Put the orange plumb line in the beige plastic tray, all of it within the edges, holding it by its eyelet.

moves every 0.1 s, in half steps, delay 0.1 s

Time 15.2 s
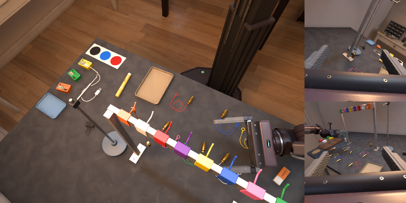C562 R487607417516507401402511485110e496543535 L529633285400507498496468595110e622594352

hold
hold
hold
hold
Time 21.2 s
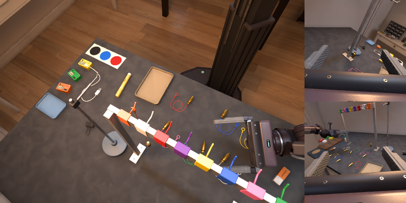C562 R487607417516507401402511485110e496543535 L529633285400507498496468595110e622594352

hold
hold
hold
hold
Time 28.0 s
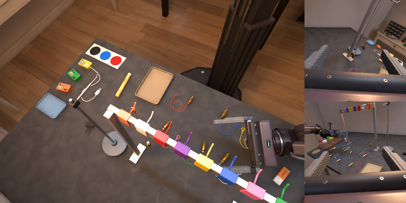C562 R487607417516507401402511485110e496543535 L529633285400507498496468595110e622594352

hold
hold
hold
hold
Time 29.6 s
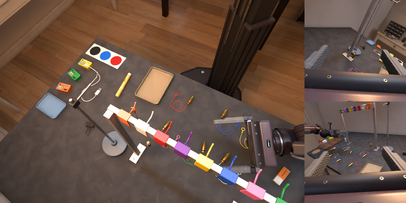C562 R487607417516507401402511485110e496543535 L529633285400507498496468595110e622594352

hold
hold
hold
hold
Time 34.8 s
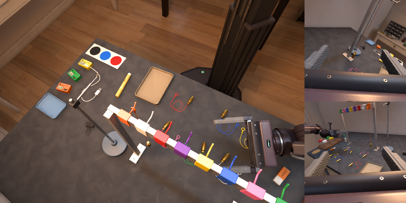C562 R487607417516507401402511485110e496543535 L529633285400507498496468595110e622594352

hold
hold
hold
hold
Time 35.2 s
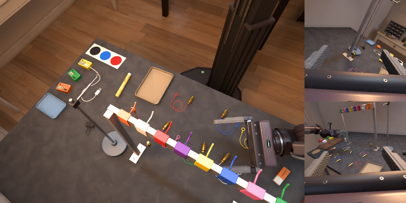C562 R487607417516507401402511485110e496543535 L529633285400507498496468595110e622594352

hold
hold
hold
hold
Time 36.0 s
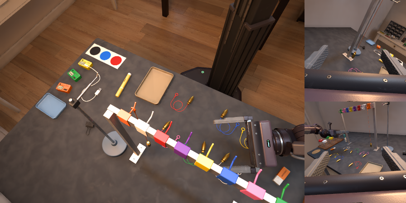C562 R487607417516507401402511485110e496543535 L529633285400507498496468595110e622594352

hold
hold
hold
hold
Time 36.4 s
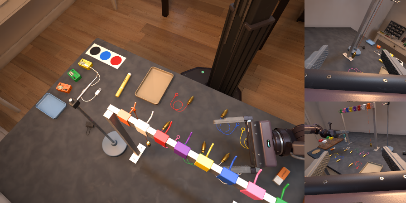C562 R487607417516507401402511485110e496543535 L529633285400507498496468595110e622594352

hold
hold
hold
hold
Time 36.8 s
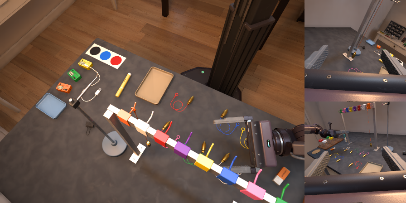C562 R487607417516507401402511485110e496543535 L529633285400507498496468595110e622594352

hold
hold
hold
hold
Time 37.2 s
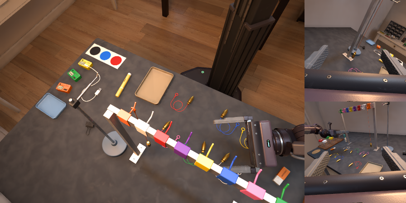C562 R487607417516507401402511485110e496543535 L529633285400507498496468595110e622594352

hold
hold
hold
hold
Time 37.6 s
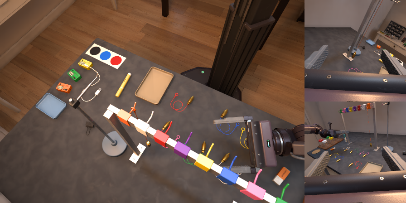C562 R487607417516507401402511485110e496543535 L529633285400507498496468595110e622594352

hold
hold
hold
hold
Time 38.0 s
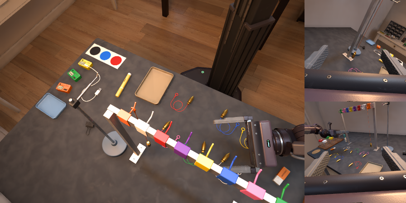C562 R487607417516507401402511485110e496543535 L529633285400507498496468595110e622594352

hold
hold
hold
hold
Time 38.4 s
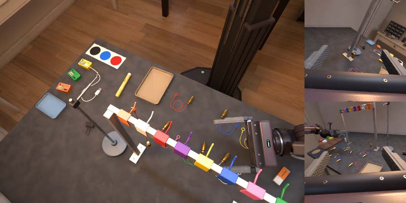C562 R487607417516507401402511485110e496543535 L529633285400507498496468595110e622594352

hold
hold
hold
hold
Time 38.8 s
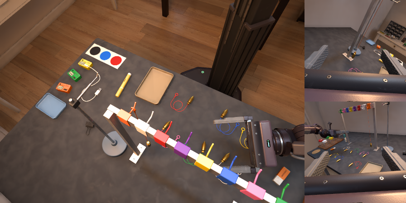C562 R487607417516507401402511485110e496543535 L529633285400507498496468595110e622594352

hold
hold
hold
hold
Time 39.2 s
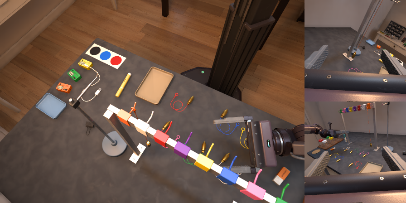C562 R487607417516507401402511485110e496543535 L529633285400507498496468595110e622594352

hold
hold
hold
hold
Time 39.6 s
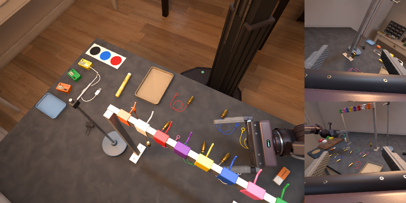C562 R487607417516507401402511485110e496543535 L529633285400507498496468595110e622594352

hold
hold
hold
hold
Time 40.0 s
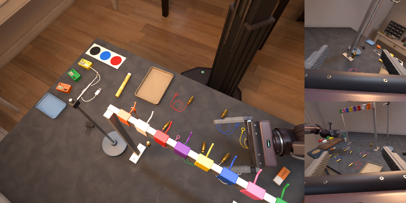C562 R487607417516507401402511485110e496543535 L529633285400507498496468595110e622594352

hold
hold
hold
hold
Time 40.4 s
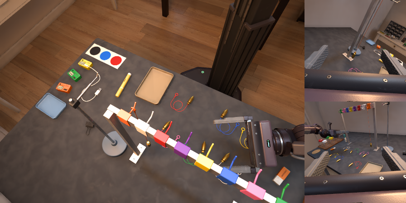C562 R487607417516507401402511485110e496543535 L529633285400507498496468595110e622594352

hold
hold
hold
hold
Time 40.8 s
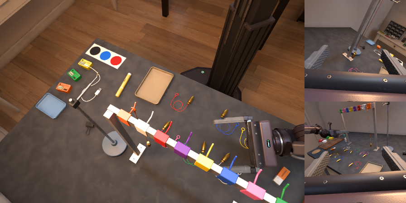C562 R487607417516507401402511485110e496543535 L529633285400507498496468595110e622594352

hold
hold
hold
hold
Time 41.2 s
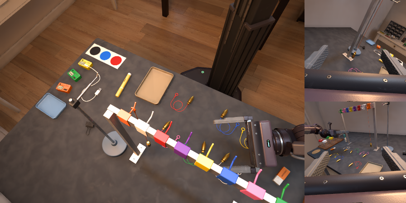C562 R487607417516507401402511485110e496543535 L529633285400507498496468595110e622594352

hold
hold
hold
hold
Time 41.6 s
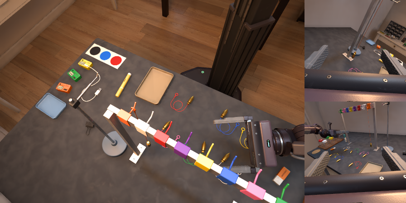C562 R487607417516507401402511485110e496543535 L529633285400507498496468595110e622594352

hold
hold
hold
hold
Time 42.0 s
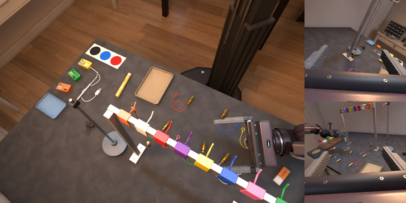C562 R487607417516507401402511485110e496543535 L529633285400507498496468595110e622594352

hold
hold
hold
hold
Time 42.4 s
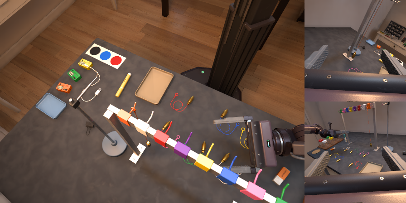C562 R487607417516507401402511485110e496543535 L529633285400507498496468595110e622594352

hold
hold
hold
hold
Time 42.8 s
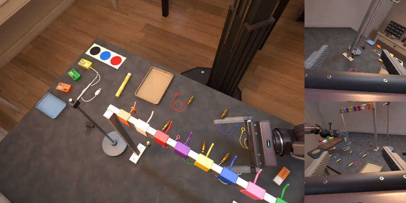C562 R487607417516507401402511485110e496543535 L529633285400507498496468595110e622594352

hold
hold
hold
hold
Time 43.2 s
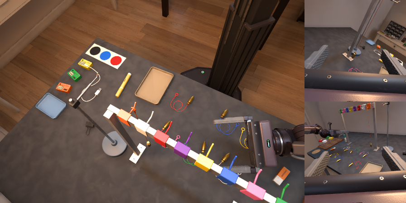C562 R487607417516507401402511485110e496543535 L529633285400507498496468595110e622594352

hold
hold
hold
hold
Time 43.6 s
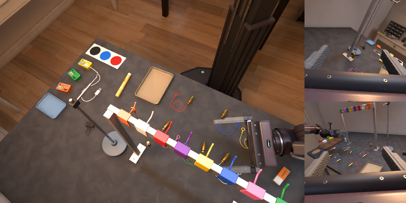C562 R487607417516507401402511485110e496543535 L529633285400507498496468595110e622594352

hold
hold
hold
hold
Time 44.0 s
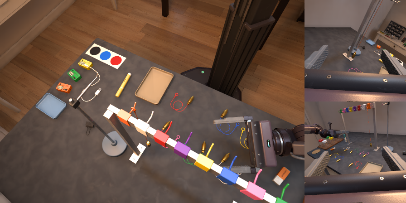C562 R487607417516507401402511485110e496543535 L529633285400507498496468595110e622594352

hold
hold
hold
hold
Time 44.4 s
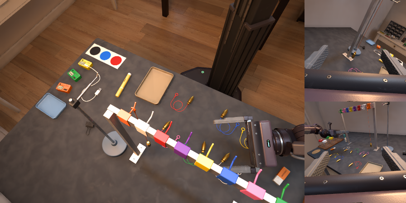C562 R487607417516507401402511485110e496543535 L529633285400507498496468595110e622594352

hold
hold
hold
hold
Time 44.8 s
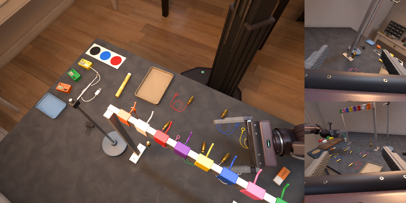C562 R487607417516507401402511485110e496543535 L529633285400507498496468595110e622594352

hold
hold
hold
hold
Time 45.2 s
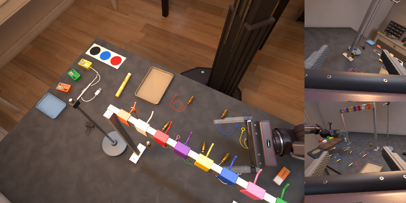C562 R487607417516507401402511485110e496543535 L529633285400507498496468595110e622594352

hold
hold
hold
hold
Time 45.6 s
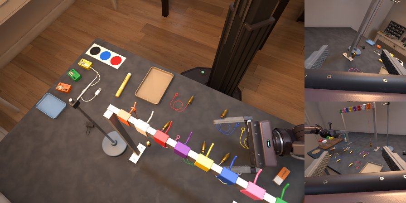C562 R487607417516507401402511485110e496543535 L529633285400507498496468595110e622594352

hold
hold
hold
hold
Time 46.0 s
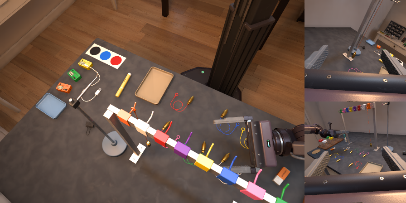C562 R487607417516507401402511485110e496543535 L529633285400507498496468595110e622594352

hold
hold
hold
hold
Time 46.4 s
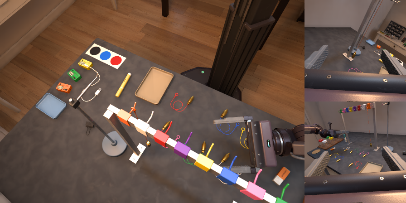C562 R487607417516507401402511485110e496543535 L529633285400507498496468595110e622594352

hold
hold
hold
hold
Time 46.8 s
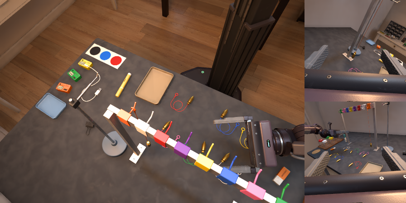C562 R487607417516507401402511485110e496543535 L529633285400507498496468595110e622594352

hold
hold
hold
hold
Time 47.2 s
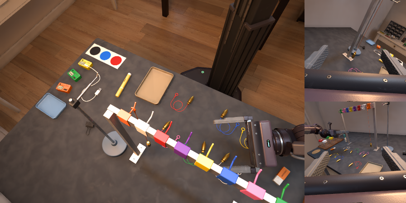C562 R487607417516507401402511485110e496543535 L529633285400507498496468595110e622594352

hold
hold
hold
hold
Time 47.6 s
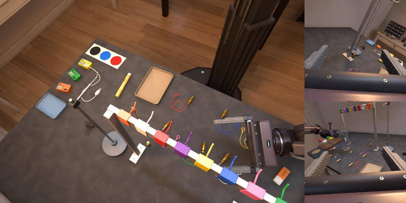C562 R487607417516507401402511485110e496543535 L529633285400507498496468595110e622594352

hold
hold
hold
hold
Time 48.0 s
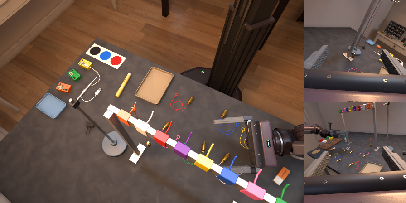C562 R487607417516507401402511485110e496543535 L529633285400507498496468595110e622594352

hold
hold
hold
hold
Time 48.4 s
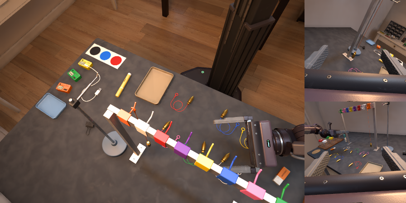C562 R487607417516507401402511485110e496543535 L529633285400507498496468595110e622594352

hold
hold
hold
hold
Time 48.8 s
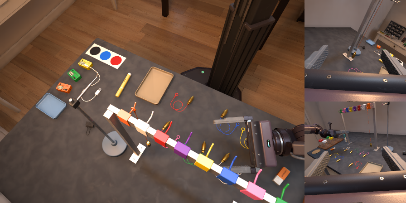C562 R487607417516507401402511485110e496543535 L529633285400507498496468595110e622594352

hold
hold
hold
hold
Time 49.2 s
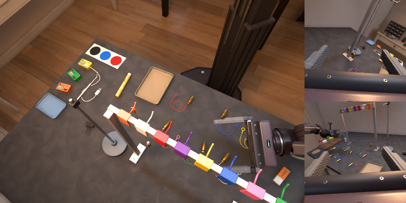C562 R487607417516507401402511485110e496543535 L529633285400507498496468595110e622594352

hold
hold
hold
hold
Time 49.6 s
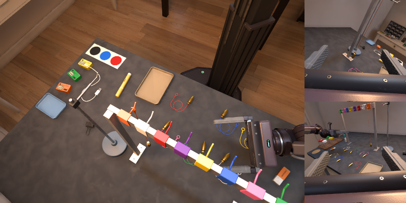C562 R487607417516507401402511485110e496543535 L529633285400507498496468595110e622594352

hold
hold
hold
hold
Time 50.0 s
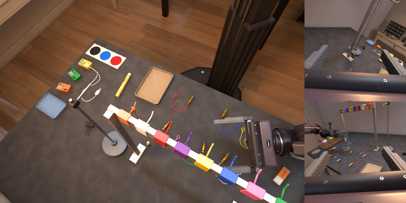C562 R487607417516507401402511485110e496543535 L529633285400507498496468595110e622594352

hold
hold
hold
hold
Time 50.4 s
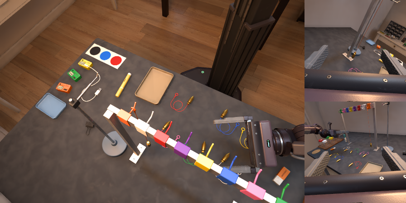C562 R487607417516507401402511485110e496543535 L529633285400507498496468595110e622594352

hold
hold
hold
hold
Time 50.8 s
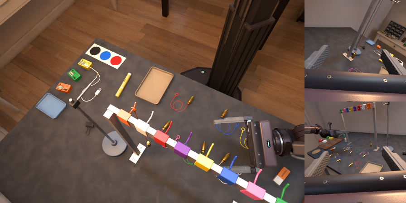C562 R487607417516507401402511485110e496543535 L529633285400507498496468595110e622594352

hold
hold
hold
hold
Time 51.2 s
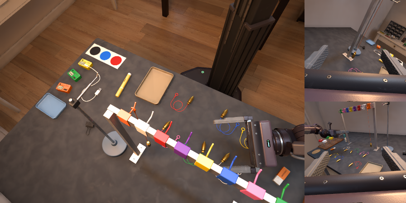C562 R487607417516507401402511485110e496543535 L529633285400507498496468595110e622594352

hold
hold
hold
hold
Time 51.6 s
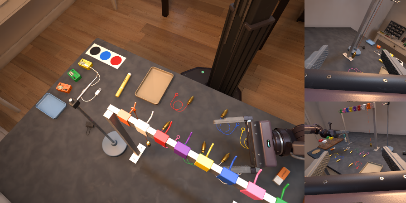C562 R487607417516507401402511485110e496543535 L529633285400507498496468595110e622594352

hold
hold
hold
hold
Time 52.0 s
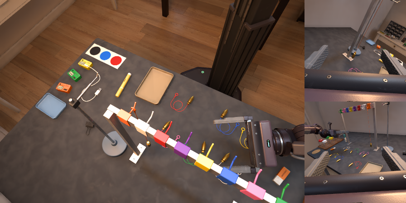C562 R487607417516507401402511485110e496543535 L529633285400507498496468595110e622594352

hold
hold
hold
hold
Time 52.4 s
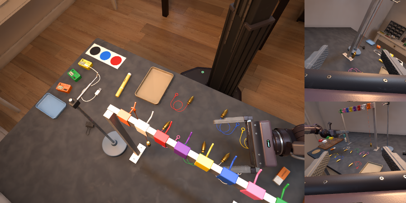C562 R487607417516507401402511485110e496543535 L529633285400507498496468595110e622594352

hold
hold
hold
hold
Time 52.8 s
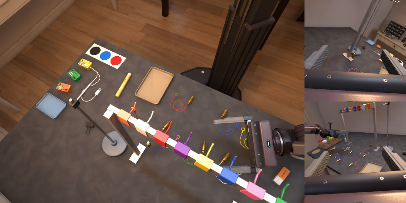C562 R487607417516507401402511485110e496543535 L529633285400507498496468595110e622594352

hold
hold
hold
hold
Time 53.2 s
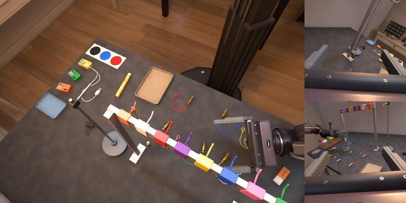C562 R487607417516507401402511485110e496543535 L529633285400507498496468595110e622594352

hold
hold
hold
hold
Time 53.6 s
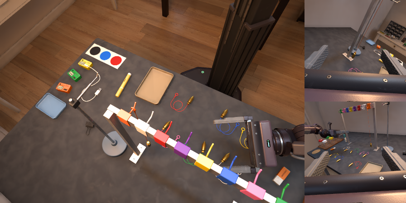C562 R487607417516507401402511485110e496543535 L529633285400507498496468595110e622594352

hold
hold
hold
hold
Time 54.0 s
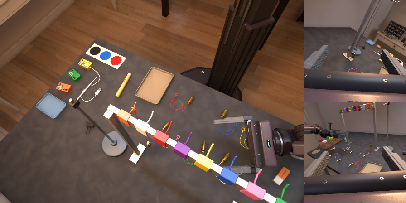C562 R487607417516507401402511485110e496543535 L529633285400507498496468595110e622594352

hold
hold
hold
hold
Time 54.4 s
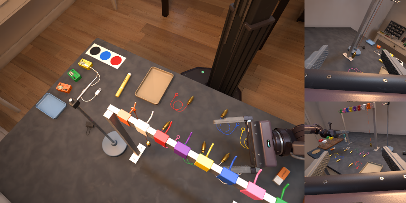C562 R487607417516507401402511485110e496543535 L529633285400507498496468595110e622594352

hold
hold
hold
hold
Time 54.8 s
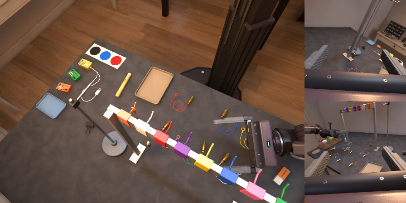C562 R487607417516507401402511485110e496543535 L529633285400507498496468595110e622594352

hold
hold
hold
hold
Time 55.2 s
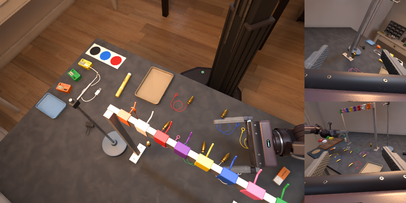C562 R487607417516507401402511485110e496543535 L529633285400507498496468595110e622594352

hold
hold
hold
hold
